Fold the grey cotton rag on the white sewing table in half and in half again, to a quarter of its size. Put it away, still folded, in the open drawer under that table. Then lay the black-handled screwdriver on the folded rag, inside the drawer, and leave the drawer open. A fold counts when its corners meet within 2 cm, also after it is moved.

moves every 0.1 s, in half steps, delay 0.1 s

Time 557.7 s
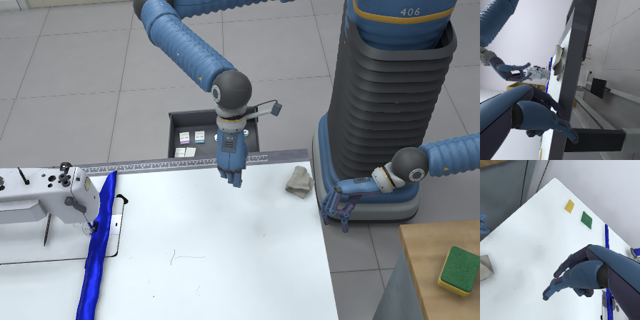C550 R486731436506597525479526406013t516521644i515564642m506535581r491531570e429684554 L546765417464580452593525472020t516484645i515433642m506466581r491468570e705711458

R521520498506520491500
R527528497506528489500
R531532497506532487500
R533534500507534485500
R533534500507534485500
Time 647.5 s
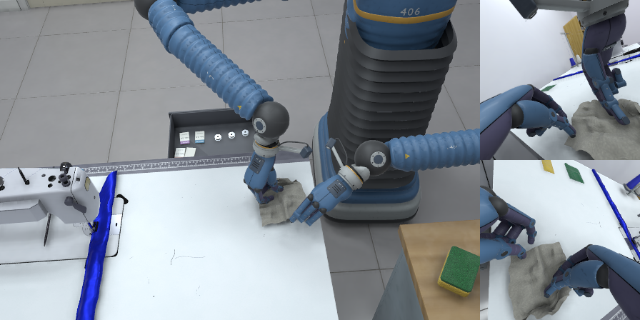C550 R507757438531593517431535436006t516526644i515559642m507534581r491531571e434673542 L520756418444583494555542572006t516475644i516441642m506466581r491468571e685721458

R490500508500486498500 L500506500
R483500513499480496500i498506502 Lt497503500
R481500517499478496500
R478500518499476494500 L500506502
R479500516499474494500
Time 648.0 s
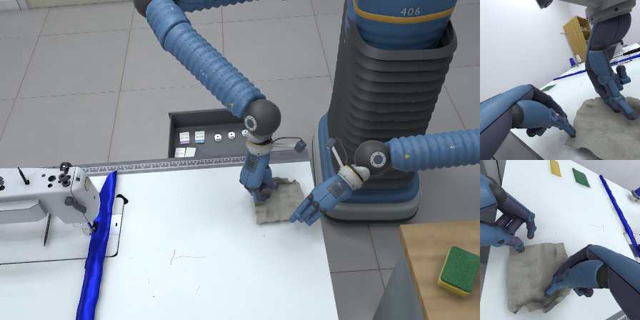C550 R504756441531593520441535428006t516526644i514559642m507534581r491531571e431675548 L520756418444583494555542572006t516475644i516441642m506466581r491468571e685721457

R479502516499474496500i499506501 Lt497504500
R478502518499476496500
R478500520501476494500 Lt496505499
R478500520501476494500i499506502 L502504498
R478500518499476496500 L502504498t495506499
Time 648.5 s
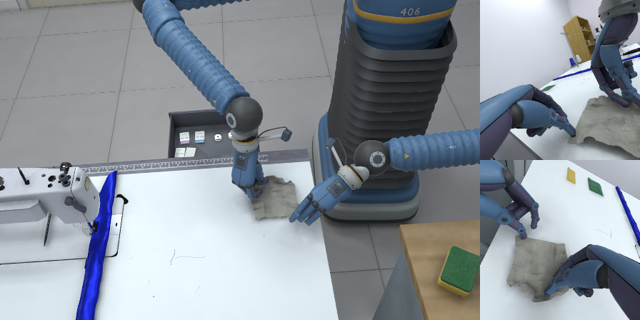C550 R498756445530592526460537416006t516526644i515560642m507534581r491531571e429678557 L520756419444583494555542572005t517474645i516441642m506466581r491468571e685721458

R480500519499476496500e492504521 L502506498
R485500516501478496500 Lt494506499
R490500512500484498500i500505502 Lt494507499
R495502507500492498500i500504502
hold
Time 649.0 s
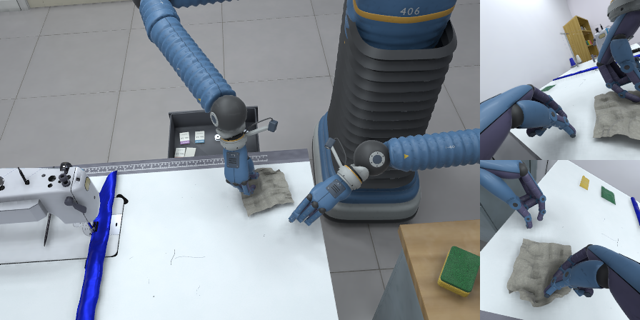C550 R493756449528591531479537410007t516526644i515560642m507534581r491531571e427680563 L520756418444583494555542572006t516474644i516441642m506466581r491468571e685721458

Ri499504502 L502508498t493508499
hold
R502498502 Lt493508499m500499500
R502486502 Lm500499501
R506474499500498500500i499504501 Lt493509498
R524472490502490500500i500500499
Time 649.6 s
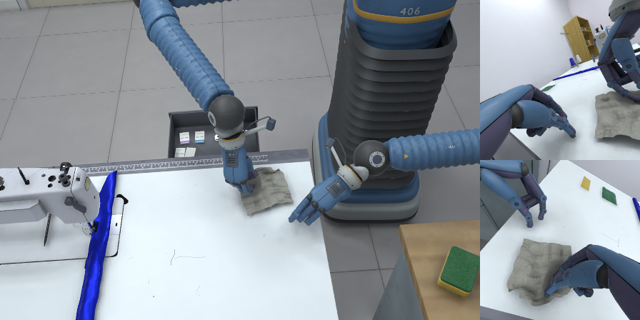C550 R493756449528591531480538410007t516526644i515562644m507534581r491531571e427680564 L519756418444583494555542572007t516475644i516441642m506466581r491468571e685721458

R544476481504482499500i500497498 Lt493509498
R557484476505480497500i501496499 L504508499t493510498
R561490474505478497500e520480434
R560496474505476497500e523478431
R553498475503478496500m500500501e521482439
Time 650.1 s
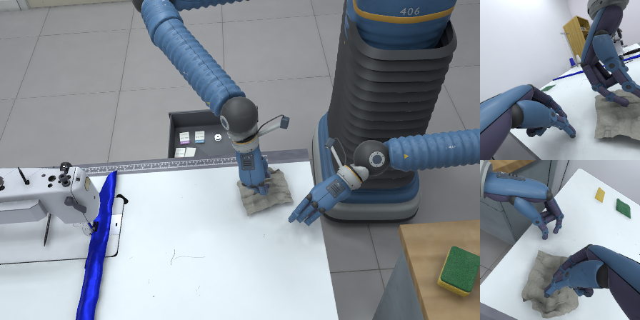C550 R503751445525589538494541409006t516526644i515560643m507534581r491531571e430676552 L519756419444583494555542572007t516475644i516441642m506466581r491468571e685721458

R537508484502486498500t499498499 Lt493511497m500500501
R519518495
R506522503 Lt492511497
R499518508m499501501 L502508498t492512497
R494510513
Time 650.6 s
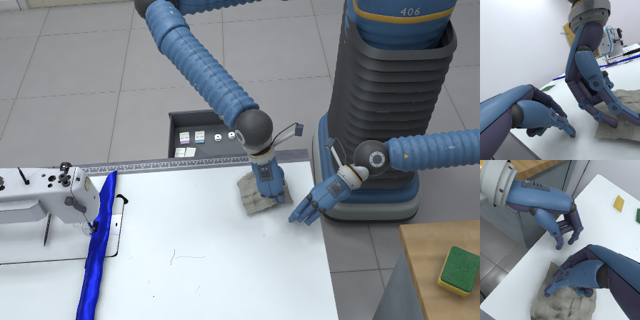C550 R511755441521588543504543410005t517527644i515559643m507534581r491531571e433674543 L519756419444583494555542572006t516474644i516441642m506466582r491468571e685721458

R491502519 Lt492513497
R488498524i499501500m501500500
R488498524 L504508499
R488498524i499502500 Lm499499501
R488498524t498497500m500500499 Lt492514496
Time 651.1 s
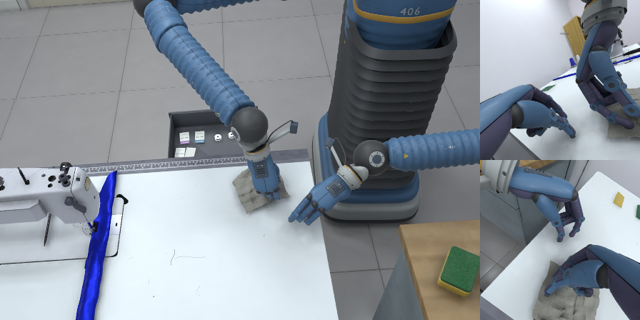C550 R508757446522588542504542410004t517527644i515558642m506534581r491531571e431676548 L519756419444583494555542572007t515475644i516441642m506466582r491468571e684721458

R488498524
R488498522
R488498522i500503501
R490498521i499503501 Lt493515496
R494498513i499503502
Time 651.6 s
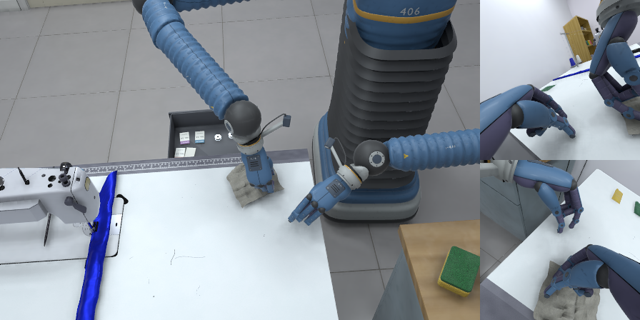C550 R505757452522588542504542410006t516525644i515558641m506534581r491531571e429678555 L519756419444583494555542572007t515474644i516440642m505465582r491468571e685721458

hold
Ri499504502 Lt493516496
hold
R502496500
R504484501 L502510498
R509472497i500504501 L502508498t492517497
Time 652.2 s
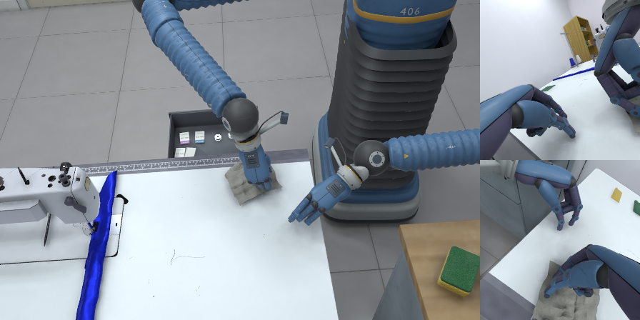C550 R503756453522588542504542410006t516525644i515558642m506534581r491531571e428679557 L519756419444583494555542572007t515475644i516440642m505465582r491468571e685721458

R523470484i500500499e509484473
R542478471i501498499e517478450 Lt493517497
R553486463e519478438 L506510499
R553494463500500498500i500498500e521486439
R542500469e519490449
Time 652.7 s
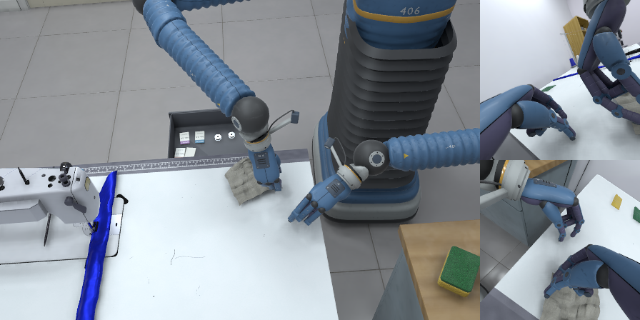C550 R511752448521588543504543410007t516525644i515560643m506534581r491531571e431675549 L519756418444583494555542572009t514477644i516440642m505465582r491468571e684721458

R528512481 Lt494514497
R514520490t499499499m500500501 L502510500
R506524501
R499518514 L504508501t495513497
R496504524
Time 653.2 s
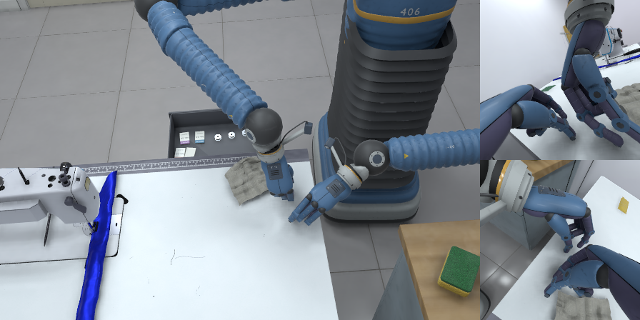C550 R517756443522588543505543410005t516526644i515559643m506534581r491531571e434674541 L519756418444583494555542572010t514477644i516440642m505465582r491468571e684721457

R495498528t499497499i500501500 Lm499500501
R495498530
R495498530 Lt496512497
R495498530i499502501
R495498528m500501501
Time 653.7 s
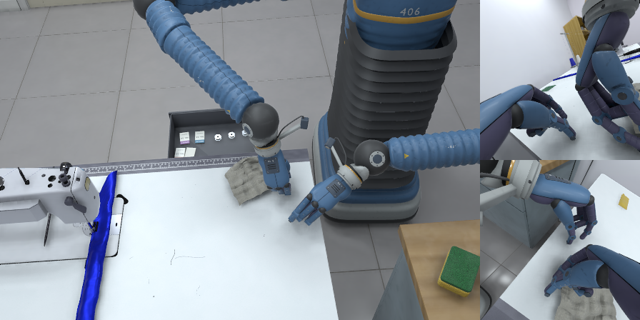C550 R516757449522588542505542409004t516527644i516558642m506534581r491531571e432676547 L520756418444583494555542572009t514477644i516440642m504466583r491468571e685721458

R496498524 Li500501500
R499498516i499503500 L504508499t496511498
Rt499496498
Lm499499500
Ri500502501 L502508500
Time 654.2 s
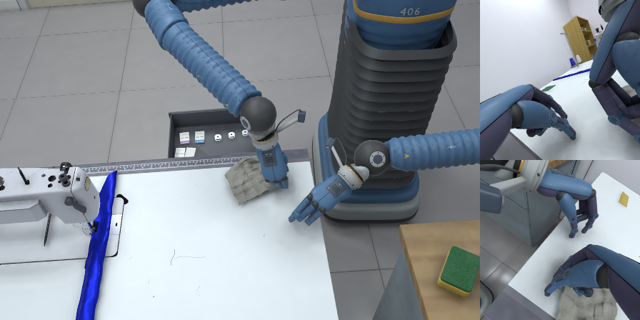C550 R515757454522588542505542410004t517528644i515559641m506535582r491531571e430678552 L520756418444583494555542572009t515477644i516441642m504466583r491468571e685721458

R502496502 Li500501500
R500484502 L502498500t496510499i501500500
R500472502i500502501e498492500 L502488500
R494462501498500500500i500499500e501492508 L501478504t496508499m499500501
R482460501494500499500e496496522 L500468510t498503499
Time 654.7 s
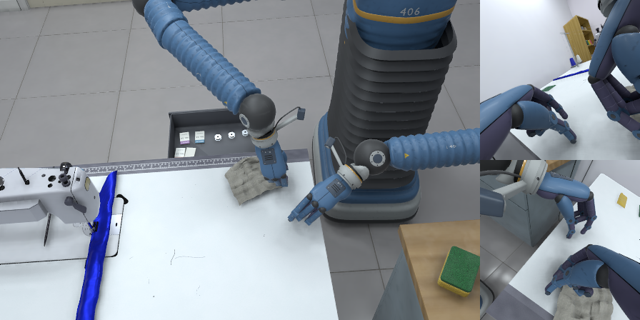C550 R514753454522588542505542410003t517530644i515561643m506535582r491531571e430677552 L520754418444583494555542572016t512484644i518440642m504465583r491468571e685720457

R459470503491502496500 L494472523498500500500t502494500i500501500
R441476500485504493500 L486474534t504493500
R429482499481504491500 L480482545496498497500t503494500e474498497
R427484501481504493500 L479490551497498495500
R427486501481504493500 L476492555497498495500
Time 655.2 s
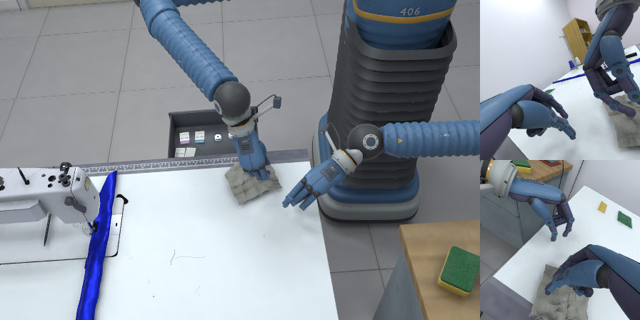C550 R500747453528591531504531405003t517530644i515560642m506535582r491531571e427680566 L516749426445583492555543572008t514476644i518441642m503466583r491468571e682718457

R427486499481502493500 L476490555
R427486499481502493500 L478492553498498498500
R431484500481504493500 L481494549496498497500i501500500e467504502
R445488500485504493500 L483494540m499499500
R463490502491502496500 L489494525498500498500
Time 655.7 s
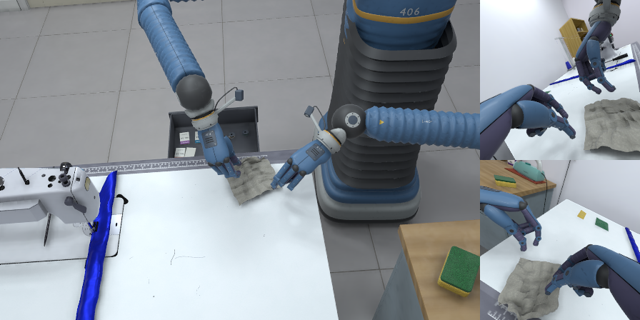C550 R481744452536592514503514401003t517530644i515560642m506535582r491531571e425687584 L510748439448585489555543572007t515475644i519441642m503466583r491468571e675720457

R484494501494500499500 L498498514
R496496499498500500500
L502496502i499501500
hold
hold
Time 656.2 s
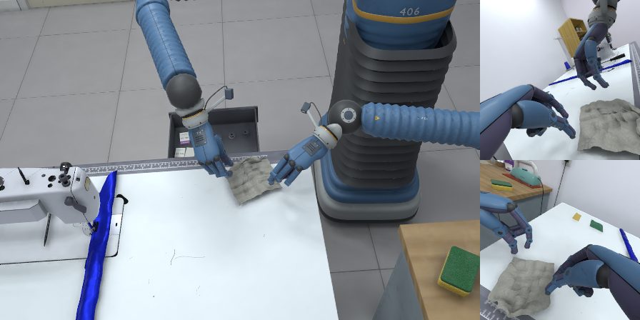C550 R477744451537592511503510401003t517530644i515560642m506535582r491531571e425688588 L509748441449585489555543572008t515475644i519441643m502465583r491468571e673720457

R502496502
L495498505
L482502509500504500500
L469504513500508500500
L465504516500508500500e461498503
L463506516502508500500i500501500e461498503
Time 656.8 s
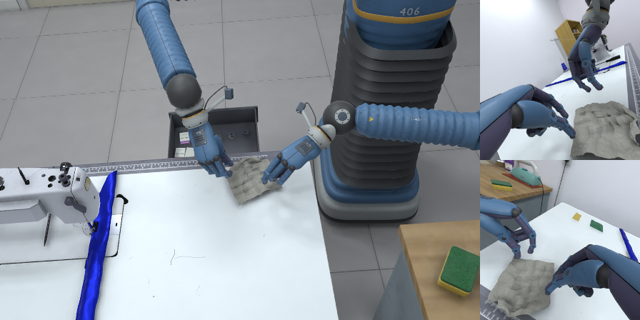C550 R477744451537592511503511401003t517530644i515560642m506535582r491531571e425688588 L504749443448585491558543570008t515475644i519441643m502465583r491468571e670721458

L465508516502508500500e463500503
L476514510500506500500e471508505
L488516508e481514507
L497518504e489516506
L502518502m499500500e491516506
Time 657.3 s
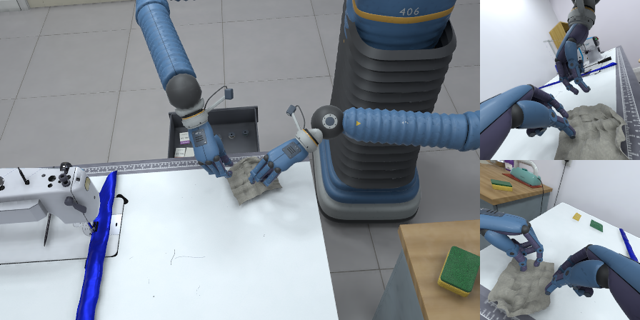C550 R477744451537592511503511401003t517530644i515560642m506535582r491531571e425688588 L497753446448585494561542567008t515475644i519441643m502465583r491468571e663721458

L502514502e493514505
Lm501500500
Li498500500
Lm501500499
Lt500502500m501500499
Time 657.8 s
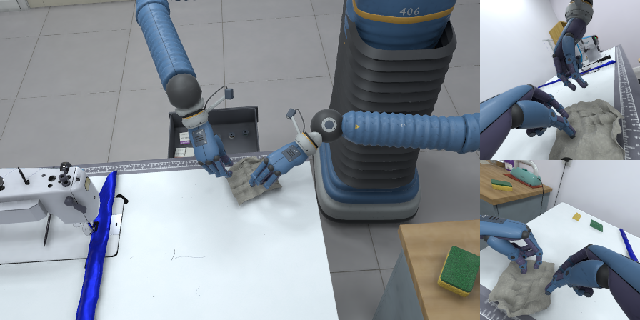C550 R477744451537592511503511401003t517530644i515560642m506535582r491531571e425688588 L497756446448585494561542567007t515475644i518441643m503465582r491468571e663723459

Lm501500499
L500498502i499501499
L500500502t500502500m501500499
hold
Lt499503500i499500500
L500500500m501500499
Li499500500
Lt499503500i499500500
Li499500500m501500500
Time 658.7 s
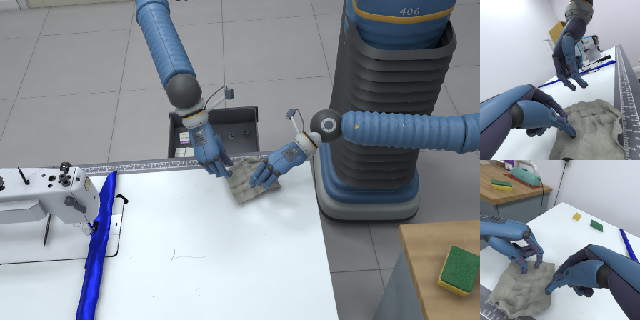C550 R477744451537592511503511401003t517530644i515560642m506535582r491531571e425688588 L497756446448585494561542567007t516475644i516441642m506466581r491468571e663723459

R504496499 L505500497
R509496496502500500500 L510500488t498503500
R514496492506500503500 L514500480
R514496490506500503500 L517502475
R514496490506500503500 L517502475t496504500
R516498491508500503500 L517502475
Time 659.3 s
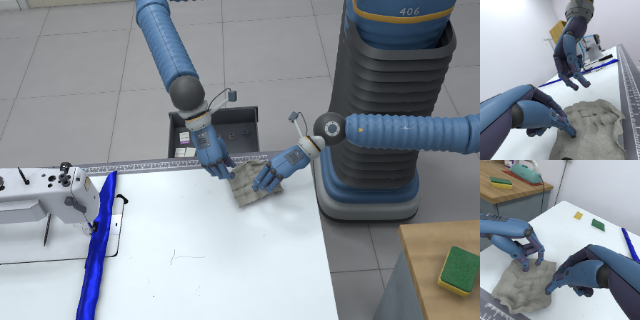C550 R479744450536592513503513401003t517530644i515560642m506535582r491531571e425686584 L499756442448585494561542567007t517475645i515441642m506466581r491468571e665723459

R516498489508498503500 L517502475e507494497
R514498488506498503500 L517502473t495504499e507492497
R514496488506500503500 L517502473e506496499
R514496488506500503500 L517502475e506498499
R516498489506500503500 L516502477t495504499e506498499
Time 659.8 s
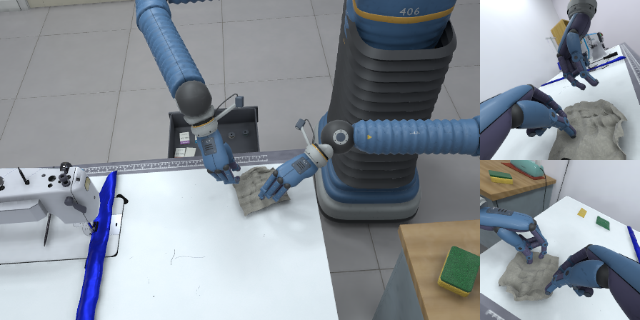C550 R482744447533592519503520402003t517530644i515560642m506535582r491531571e425684576 L503756435448585494561542567007t516476644i515441642m506466581r491468571e669720458

R516498489508500503500 L517504475e506498499
R514496490506500503500e504482468 L517502475e506498499
R512496492504498503500e505484472 L517502475t495505499e504498499
R509496496504500503500 L513502482e502500500
Le498504502
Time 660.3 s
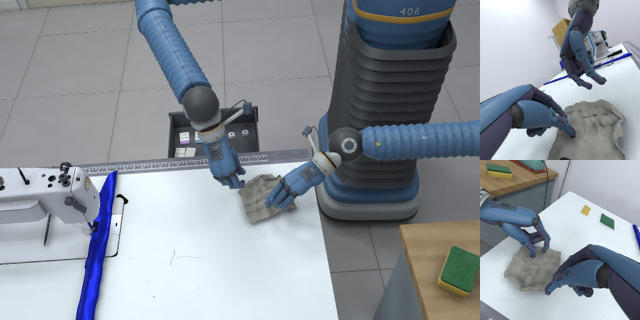C550 R485745444531592524503525403003t517530644i515560642m506535582r491531571e426681569 L506756429448585494561542567007t515475644i515441642m506466581r491468571e672718457

Lt495506499
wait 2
L500504500
hold
L500506502t496506499
hold
Lt496507499
Rt499494499
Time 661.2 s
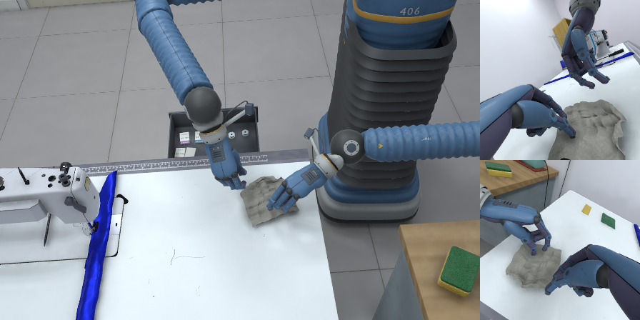C550 R486745444530592525502526403003t517530644i515560642m506535582r491531571e426680568 L507756428448585494561542567007t515475644i515441642m506466581r491468571e673718457

hold
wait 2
R516504499507500497500
R533512496513498494500
R546522494519498493500
R550526495519500493500 Lt496508499
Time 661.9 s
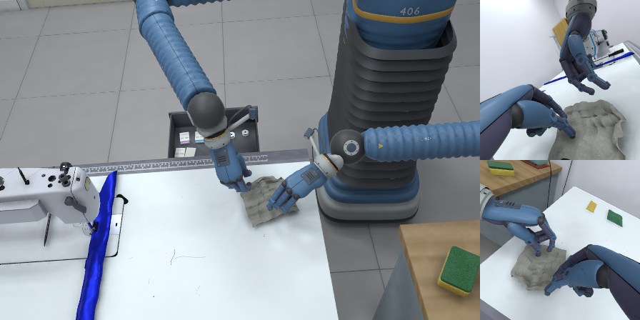C550 R490747443533589532504532405004t517528644i515560642m506535582r491531571e427679564 L507756428448585494561542567007t515475644i515441642m506466581r491468571e673718457

R537526497513502494500
R518526499507500497500
R506524503
R501522506
R496510513
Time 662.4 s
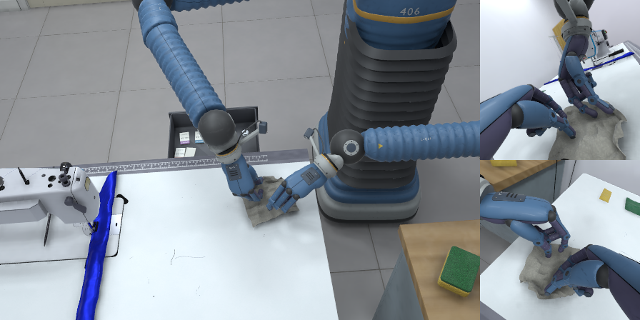C550 R497755443535585540505541409004t517528644i515560642m506535582r491531571e429678556 L507756428448585494561542567007t515476644i515441642m506466581r491468571e672718457

R492500523
R491496527t498495499 Lt497508499
R491496525m500499500
R489498525m500499499
R489498525
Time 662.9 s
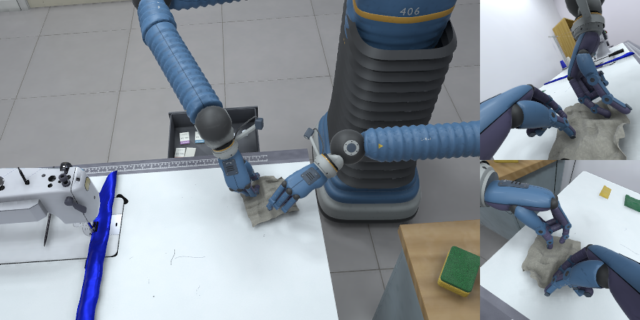C550 R494756449535585539505540409004t517528644i515559642m506535582r491531571e427681561 L507756428448585494561542567007t515476644i515441642m506466581r491468571e673718457

R489498525
R492496523t498497500m500500499
R497496516
hold
Rt499498500
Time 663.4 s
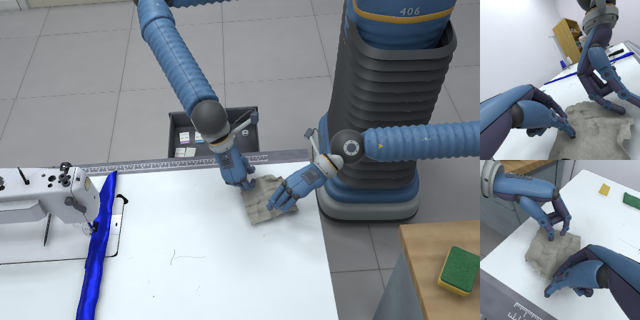C550 R492756453535585539505540409006t516526644i515559642m506534581r491531571e426682567 L507756428448585494561542567007t515476644i515441642m506466581r491468571e673718457

hold
R502494500
R502482500
R507470497
R523470488
R541476477500502500500e506482456
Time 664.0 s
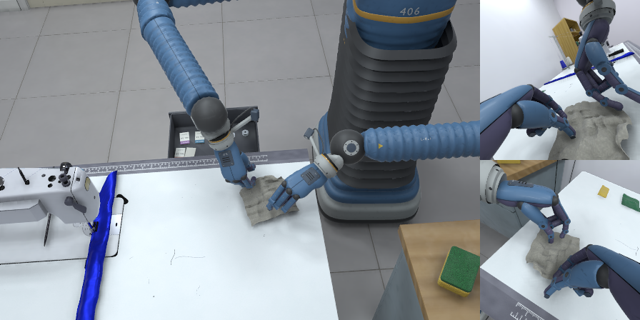C550 R493753453536585539505540409007t516525644i515559642m506534581r491531571e426682567 L507756428448585494561542567007t515476644i515441642m506466581r491468571e673718457

R552486469e512476443
R555492467
R541504475 L500508502
R525516486
R513522496500500500500m500500501
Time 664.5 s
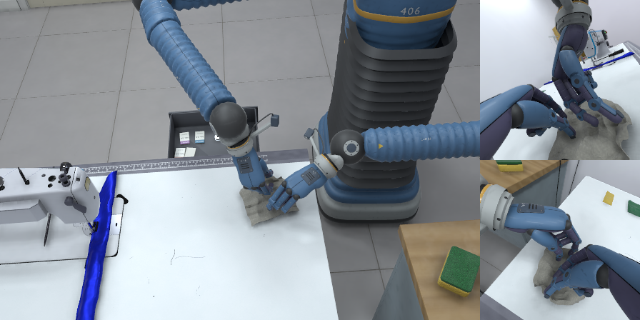C550 R504752445536585539504541409007t516525644i515559642m506534581r491531571e429677556 L507756428448585494561542567007t515476644i515441642m506466581r491468571e672717457

R505524505t500499499
R501514514
R504502523t499499499
R503496527m500500499 L502506502
R505498529
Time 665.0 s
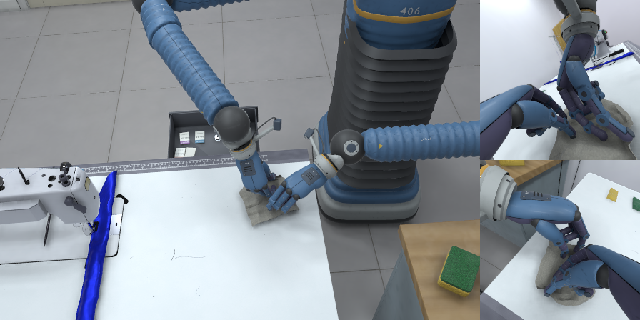C550 R505756448536585539504541409005t517527644i515559642m506534582r491531571e429679556 L507756428448585494561542567007t515476644i515441642m506466581r491468571e672717457

R505498529t499497500
R503498529 L500508502
R503498529
R504498525 L502506502
R503498515t499499500
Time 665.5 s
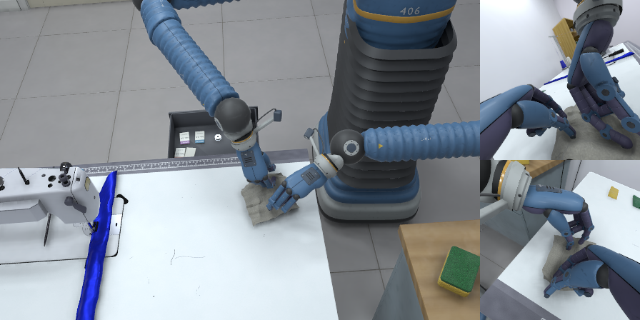C550 R506756455536585539504540409007t516525644i515560642m506534581r491531571e427681562 L507756428448585494561542567008t515476644i515441642m506466581r491468571e672718457

Ri500499500 L500508500
hold
R502498502
R502496502i499500500
R502486502 Lt495508499
R500472500
R495464495 L502506502
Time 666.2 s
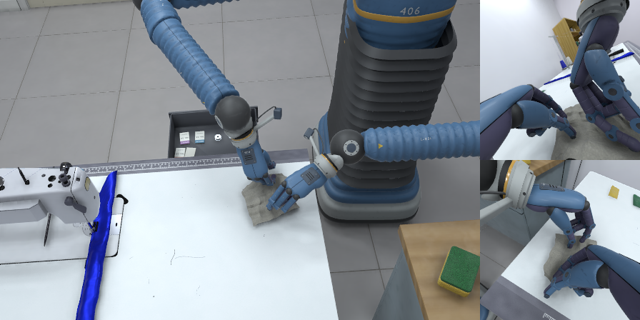C550 R506756456536585539504541409007t516525644i515559642m506534581r491531571e427681564 L507756428448585494561542567008t515476644i515441642m506466581r491468571e672718457

R488464490498500500500
R479472482494500501500 L502508500
R471478479492500501500
R470482476490500500500 L500508502
R468484474490500500500 Lt495507499
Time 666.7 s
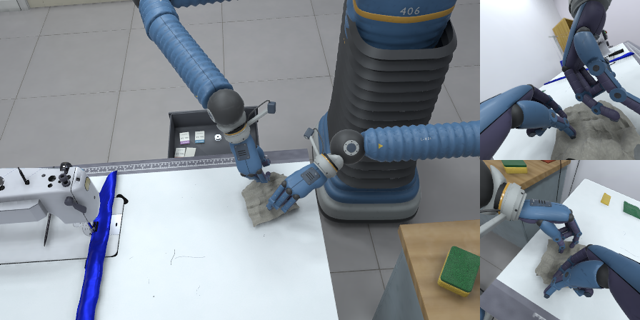C550 R501749453536586536504537407007t516525644i515559642m506534581r491531571e427681565 L507756428448585494561542567008t515476644i515441642m506466581r491468571e672718457

R473486479492500499500
R479488484494500499500e500494498 L502508500
R489492492t499499499
hold
Rm500501500
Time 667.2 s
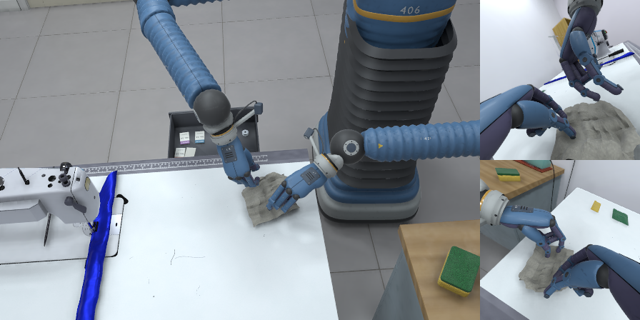C550 R495746447536588531505531405006t516525644i515559642m506534581r491531571e427680566 L507756428448585494561542567008t515477644i515441642m506466581r491468571e672717457

hold
R504496503
R516500511502500500500
R531506518506500501500m500500501 L502506500
R546510527510500502500
